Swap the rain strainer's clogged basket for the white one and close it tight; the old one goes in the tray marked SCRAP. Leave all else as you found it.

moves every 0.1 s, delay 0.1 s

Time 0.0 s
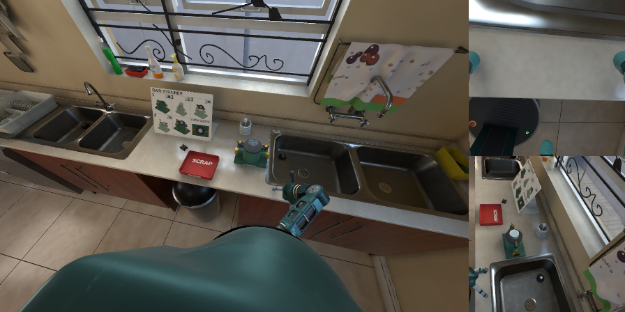C554 R570697325513598517579500439148t500416653i573542653m427542653e527646261

hold
R501494501501504502500t500506500i495497500m505497500
R502486504503509504500t500512500i490494500m510494500
R503480506505513506500t500511500i490494500m510494500
R503478506506515507500t500509500i491495500m509495500
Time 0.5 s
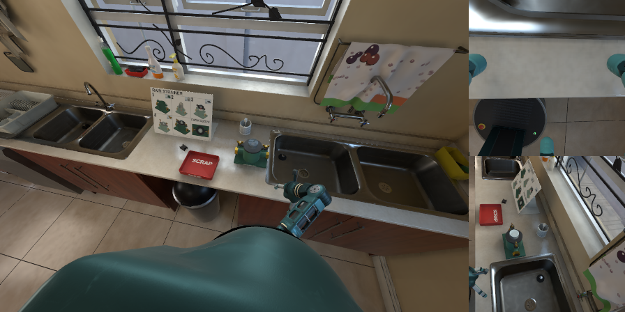C554 R571692327510598520572506431130t500427653i563537653m437537653e528646261

R503477506506516507500t500506500i491495500m509495500
R502478506505515507500t500505500i491495500m509495500
R503478506505515507500t500505500i491495500m509495500
R503478506505515507500t500507500i491495500m509495500
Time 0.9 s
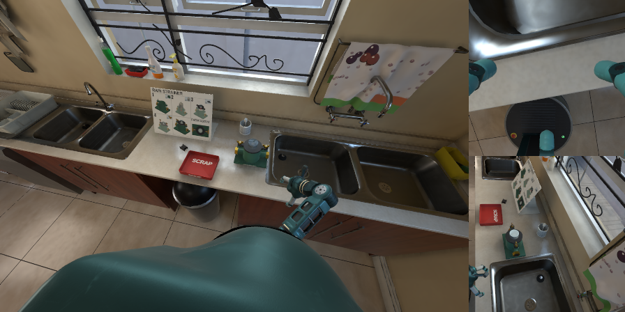C554 R572681330505596526551521416107t500435653i552530653m448530653e528646260

R503478506506515507500t500508500i490494500m510494500
R503478506506515507500t500508500i490494500m510494500
R502478506505515507500t500508500i490494500m510494500
R502478506505515507500t500508500i490494500m510494500
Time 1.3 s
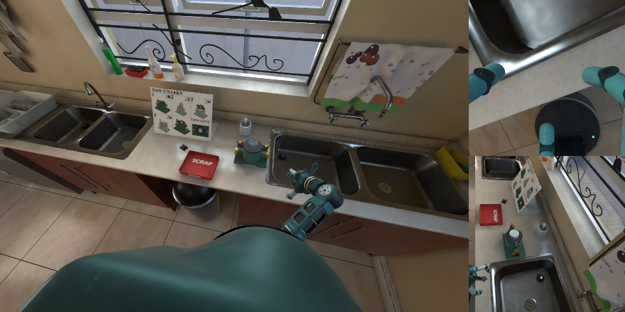C554 R573672333501594533529531410081t500445653i540523653m460523653e528646259

R503478506505515506500t500508500i489494500m511494500
R503478506506516506500t500509500i490494500m510494500
R503479506505515506500t500512500i495497500m505497500
R502480505505513506500t500512500i497498500m503498500
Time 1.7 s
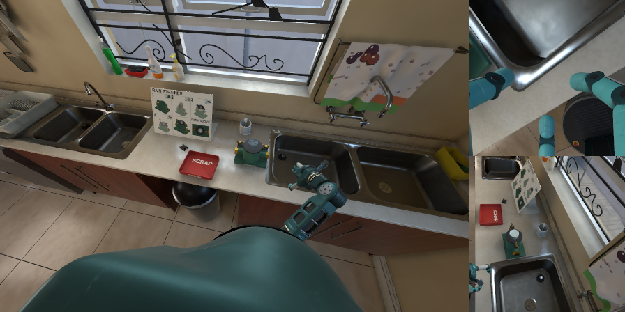C554 R574663335501592540505540408058t500458653i530517653m470517653e528646259

R501485504504509504500t500502499i497499499m503498499
R500494502502504502500t500508497i487492495m513492495
Rt500504500i499500500m500500499
Rm497502501
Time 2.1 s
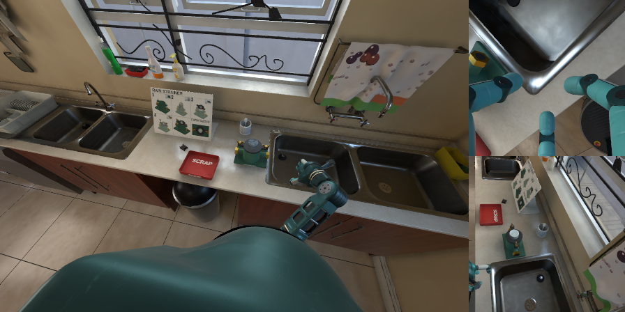C554 R574660336501590543499543410041t500465651i523513650m477513650e528646259

Ri506504502
Rt500501500 B505500505
B516500518
Rt500501500 B531501535
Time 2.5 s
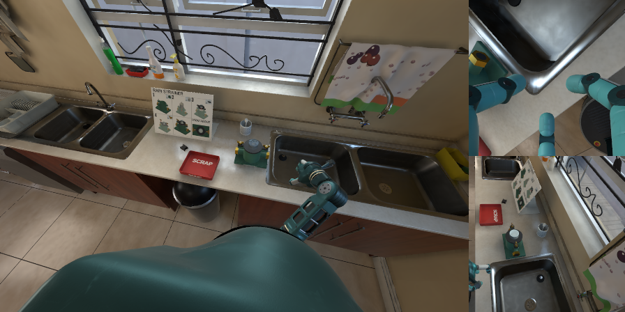C553 R574659337501590543499543410050t500466652i529517652m472516652e528646260

R501502505 B545502551
R501503508 B555503560
B558503563
B555503560
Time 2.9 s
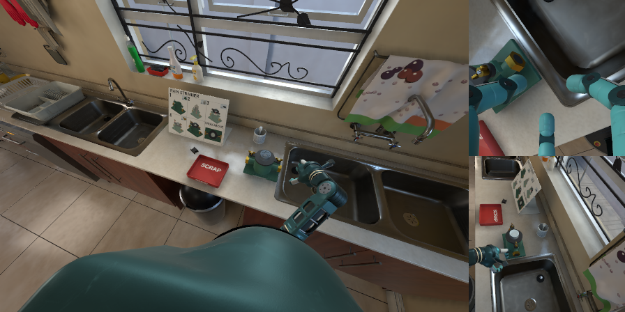C554 R574660336500591543499543409050t500466653i529517652m471516652e527646259

B548502553
B536502539
R498498495 B520501522
hold
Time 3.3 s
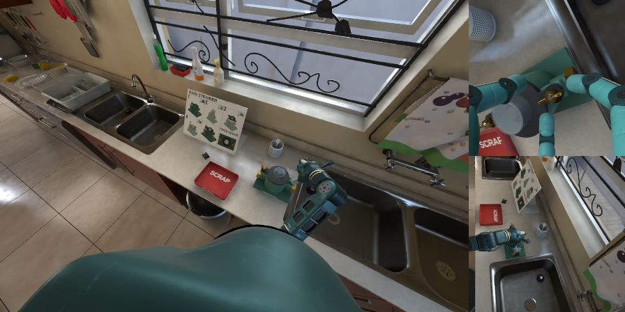C554 R574660336501591542499542409050t500466653i529517652m471516652e527646258

R501498494
R500497495
hold
hold
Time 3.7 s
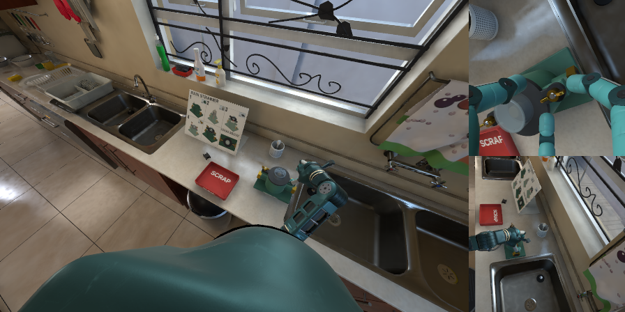C553 R574660336501590543499543410050t500466653i529517652m471516652e528646260

hold
R495508496
R491515489
R492520489
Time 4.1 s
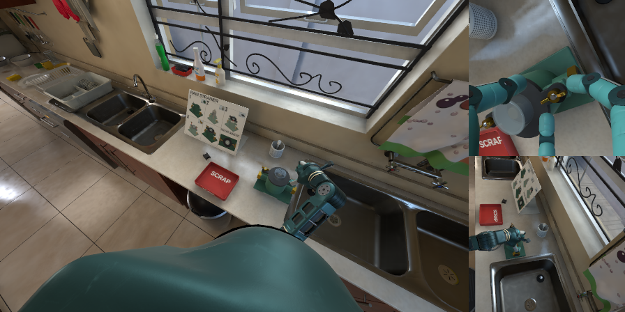C554 R572664334501591542499542409050t500466653i529517652m471516652e525647257

R495520494
R498520498499500500500
R499518499
R496511498
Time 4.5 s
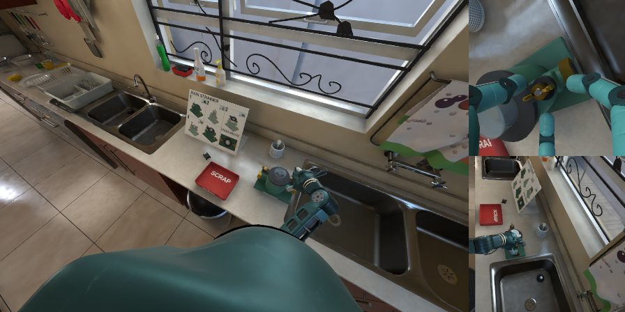C554 R571672332501591542499542409050t500466653i529517652m471516652e521649254

R491503494
R489499491
R491499490
R495500490
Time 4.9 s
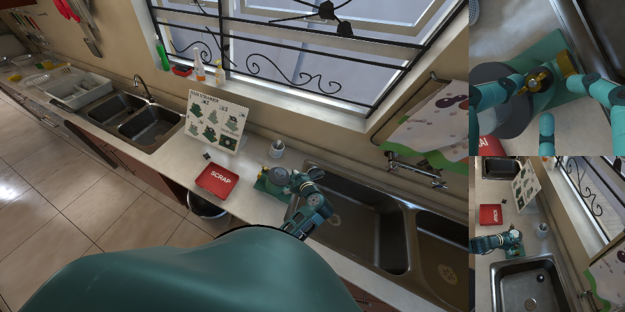C554 R567672329501591542499542409051t500465653i529517652m471516652e518650251

R499500490t500502499
R503500489t500503499
R506500489t500504499
R510499491t500505499
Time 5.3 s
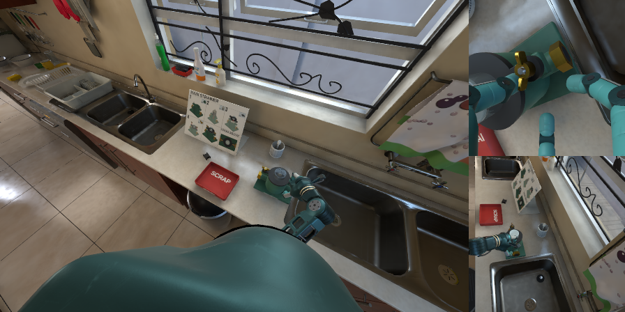C554 R568672325500591542499542409051t500464653i529517652m471516652e517650249

R514499494
R518499498t500504499
R520500502
R519500507500502500500
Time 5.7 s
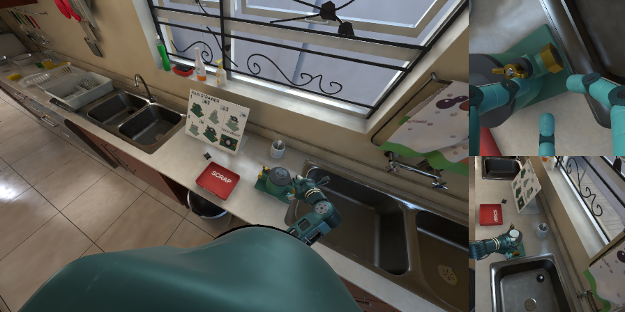C553 R573672325500591542500542409047t500471651i529517652m471516652e521649251

R514500509t500497501
R507499512t500496501
R500499513t500495502
R496500512t500494502
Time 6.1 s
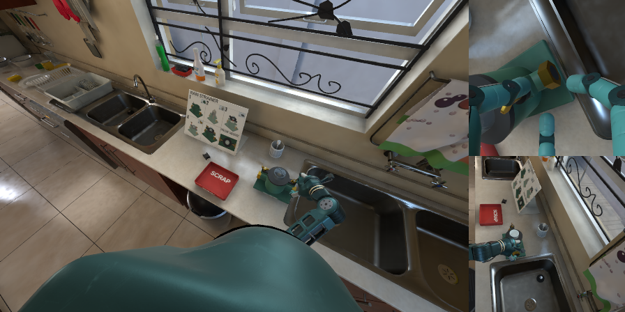C554 R576672328501591542499542409047t500471651i529517652m471516652e523648254

R493500511t500493502
R491500509t500493501
R488500506
R486500502t500496501
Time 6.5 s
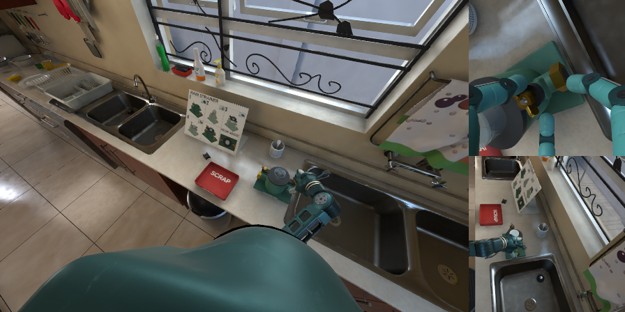C554 R573672332501591542498542409051t500465653i529517652m471516652e521648254

R484500499
R486500495t500499500
R489500492t500501500
R494500490t500503499
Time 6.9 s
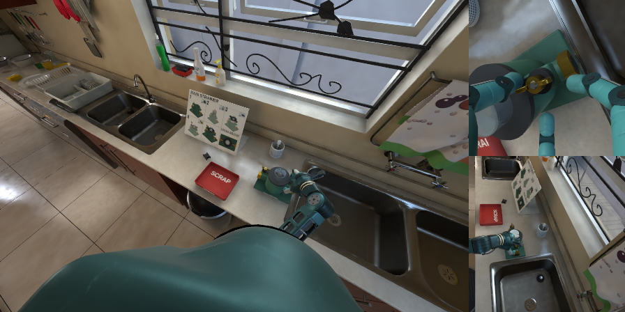C554 R568672330501591542498542409053t500462653i529517652m471516652e518650251

R498500489t500504499
R502499489t500505499
R505499489t500506499
R509500491t500506499
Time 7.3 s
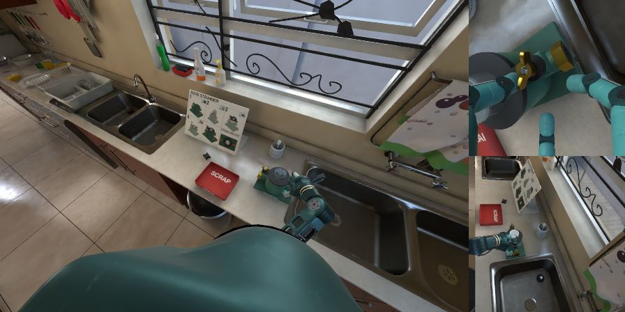C554 R568672325501591542499542409052t500464653i529517652m471516652e517650250

R513500493t500506499
R517500496
R519500500t500503499
R521500504
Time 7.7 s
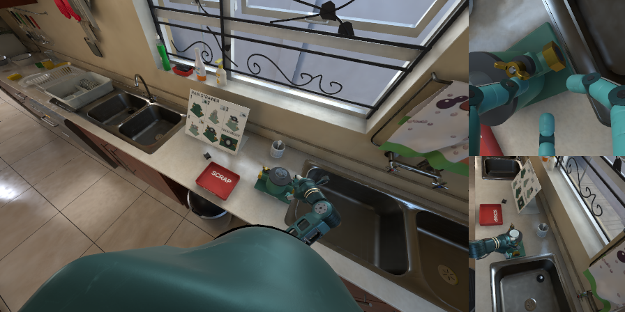C553 R573671325500591542499542409047t500471651i529517652m471516652e521649251

R516500508t500498500
R510500511t500496501
R503500513
R497499512t500495502
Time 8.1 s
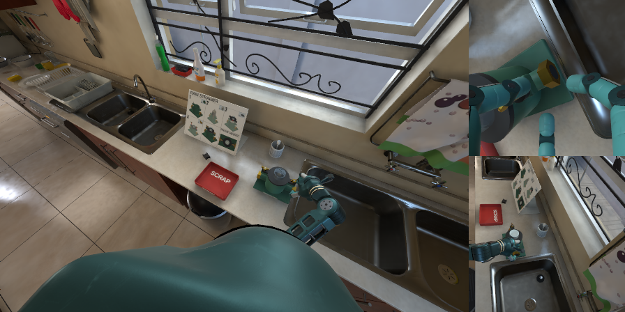C553 R576672328501591542499542409047t500471651i529517652m471516652e523648253

R494499512t500494502
R492500510t500493502
R489500507t500494501
R486500503t500495501
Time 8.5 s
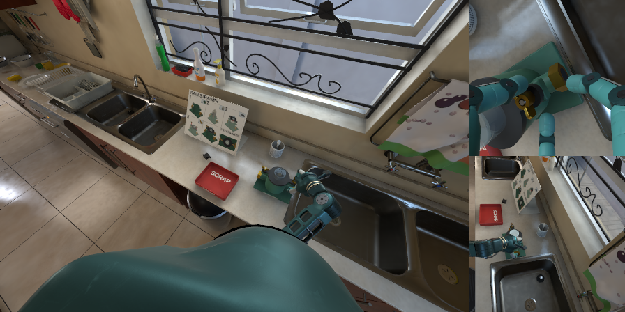C554 R572671332501591542498542409051t500466653i529517652m471516652e522648254

R485500501
R489500500
hold
Rt500502500
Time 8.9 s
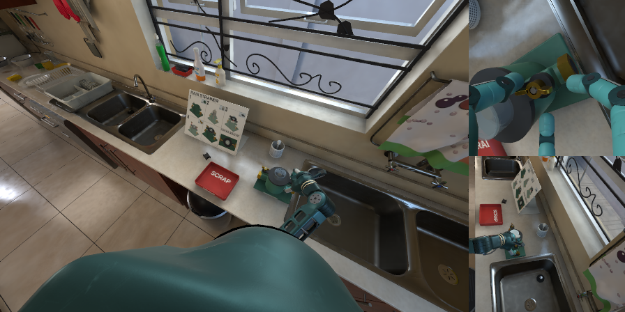C554 R570671332501591542498542409053t500462654i529517652m471516652e520649253

Rt500503499
R499500499t500504499
R495500496t500504499
R492500493t500505499
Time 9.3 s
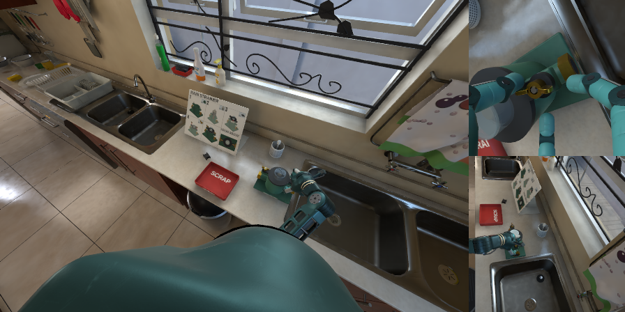C554 R569671331501591542498542409052t500463653i529517652m471516652e519649252

R492499491
R495500489t500504499
R500500489t500504499
R504500489
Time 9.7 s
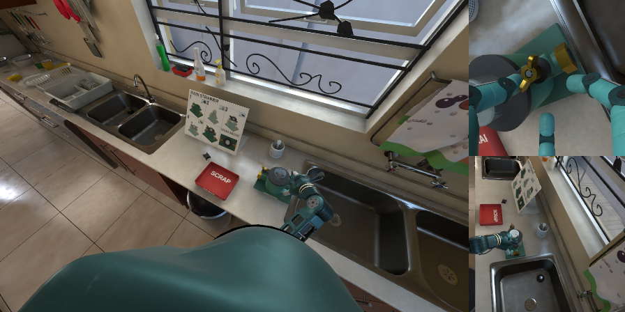C554 R567671327501591542498542409051t500465653i529517652m471516652e517650250

R507499490t500504499
R510499492
R514499495t500505499
R518499498
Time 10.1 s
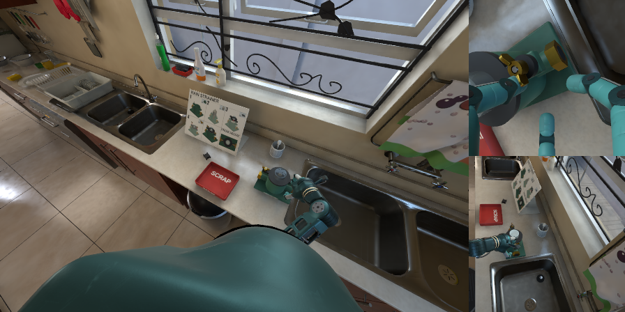C554 R571671324500591542500542409048t500470652i529517652m471517652e519650250

R521500502t500502499
R517501507t500498500
R512500510t500496501
R506499512t500495501
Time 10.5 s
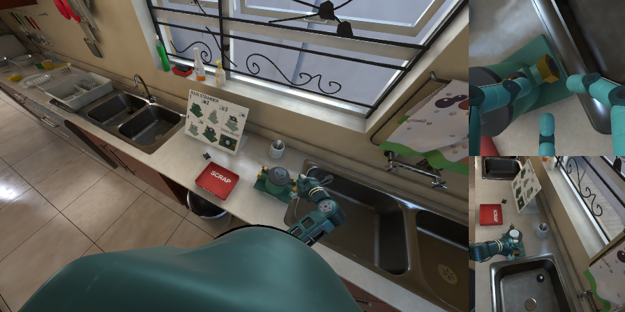C554 R575671327500591542499542409047t500471651i529517652m471517652e522649253

R499499512t500495502
R495499512t500494502
R492500511t500493502
R490500508t500493501
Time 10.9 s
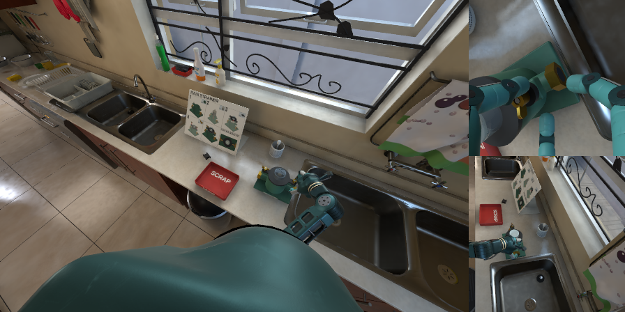C554 R574671331501591542498542409049t500467652i529517652m471517652e523648254

R487500505
R485500502
R485500498
R487500495
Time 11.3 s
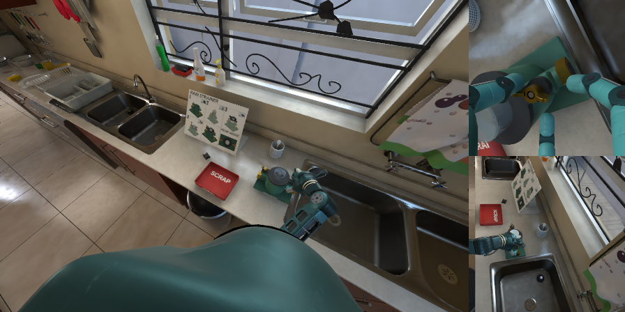C554 R569671331501591542498542409053t500462653i529517652m471517652e520649253

R490500492t500502500
R493500490t500503500
R498500488t500504500
R502500488t500505499
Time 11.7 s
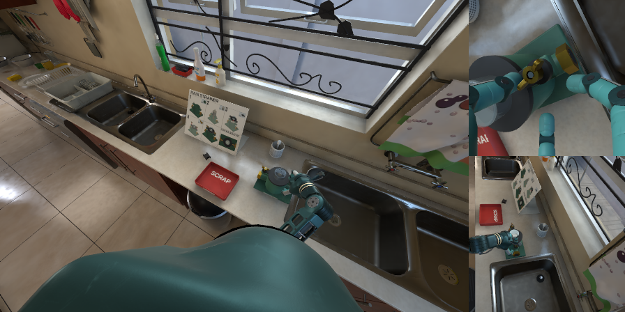C554 R567671327501591542498542409053t500462653i529517652m471517652e517650250

R506500490t500506499
R510500492t500506499
R513500494t500506499
R517500496t500505499
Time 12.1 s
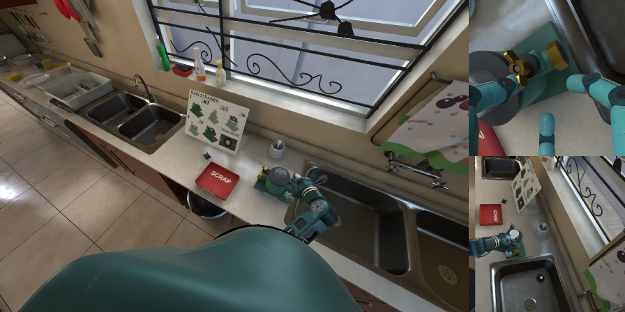C554 R570671324500591542499542409050t500467653i529517652m471517652e519650250

R520500501t500503499
R521500505
R515500509t500498501
R509500511t500496501
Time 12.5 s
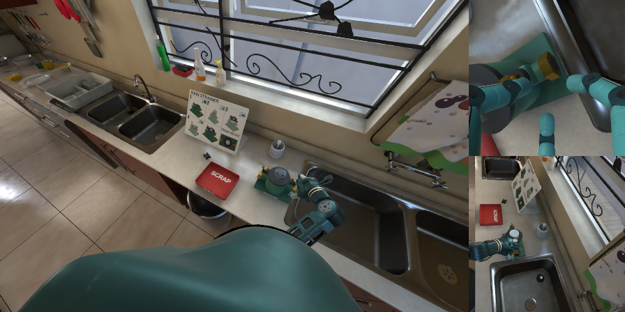C553 R575671326500591542499542409046t500472651i529517652m471517652e522649252

R502500512t500495501
R497499512t500494501
R494499512t500493502
R491499510t500492502
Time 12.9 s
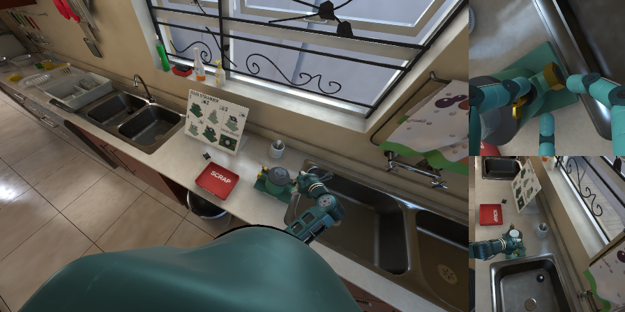C553 R575671331501591542498542409049t500468652i529517652m471517652e524648254

R488500507
R486500504t500495501
R485500500
R485500496t500499500
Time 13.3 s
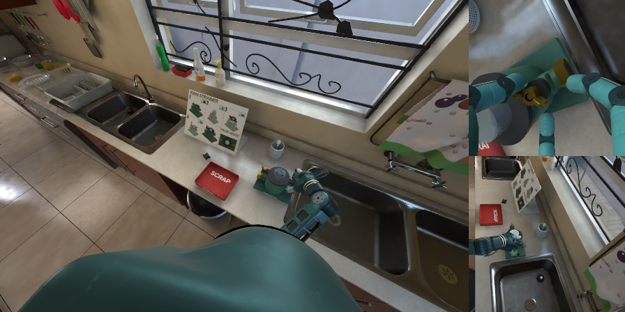C554 R570671331501591542498542409053t500462653i529517652m471517652e521649253

R488500493
R492500492t500502499
R496500494t500504499
hold
